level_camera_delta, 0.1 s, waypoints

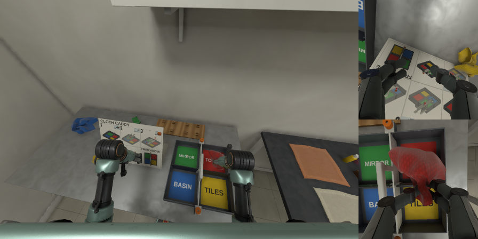R 225 644 247, 2 95 30, 98 3 -17, 2, tips 0 -1 142, 12 18 146, -12 19 146. L -249 624 253, 0 98 21, -98 3 -17, 44, tips 0 31 145, 12 -30 147, -12 -30 146. Base. Head 0 49. Camera 1620, 0 75 66, 100 0 0

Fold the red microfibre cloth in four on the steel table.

R493524461504500503498t500512493i500487495m500486495 L500500500500500500501t500500500i500500500m500500500 B500500500 E497502
